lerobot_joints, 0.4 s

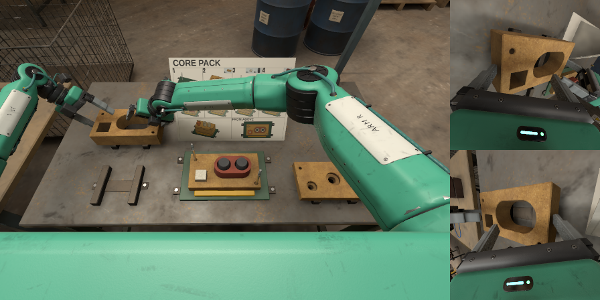R joints 78 -7 -103 68 -110 36 78, 617 284 105, 27 58 -77, 20 -82 -54, 110. L joints 38 50 -26 70 -89 94 4, 624 448 108, 1 -59 -81, 2 -81 59, 110. Torso joints 742. Base. Head 0 57. Camera 126 4 670, 54 0 -84, 0 -100 0
{"right_j1.pos": 78.4, "right_j2.pos": -7.1, "right_j3.pos": -103.5, "right_j4.pos": 67.5, "right_j5.pos": -109.5, "right_j6.pos": 36.3, "right_j7.pos": 78.0, "right_grip.pos": 100, "left_j1.pos": 38.4, "left_j2.pos": 49.8, "left_j3.pos": -26.1, "left_j4.pos": 69.5, "left_j5.pos": -89.5, "left_j6.pos": 93.9, "left_j7.pos": 4.2, "left_grip.pos": 100, "t1.pos": 742.3, "forward.pos": 0.0, "left.pos": 0.0, "turn_left.pos": 0.0, "pan.pos": 0.0, "tilt.pos": 57.0}

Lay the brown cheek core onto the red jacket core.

{"right_j1.pos": 80.1, "right_j2.pos": -5.5, "right_j3.pos": -102.6, "right_j4.pos": 72.4, "right_j5.pos": -111.2, "right_j6.pos": 33.4, "right_j7.pos": 81.3, "right_grip.pos": 100, "left_j1.pos": 37.1, "left_j2.pos": 50.6, "left_j3.pos": -24.0, "left_j4.pos": 74.5, "left_j5.pos": -85.0, "left_j6.pos": 94.6, "left_j7.pos": 7.7, "left_grip.pos": 100, "t1.pos": 742.1, "forward.pos": 0.0, "left.pos": 0.0, "turn_left.pos": 0.0, "pan.pos": 0.0, "tilt.pos": 56.9}
